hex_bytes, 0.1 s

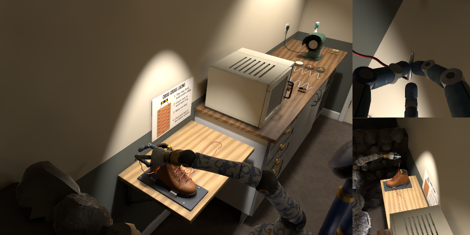R -126 929 1095, -85 33 41, -29 -94 17, 16, tips 0 -11 145, 8 4 147, -25 15 146. Base. Camera 2038, 3 54 84, 100 -5 0

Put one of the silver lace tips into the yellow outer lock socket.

7317F97CA8217CC6D5FDA800800800800800800800800800800800800
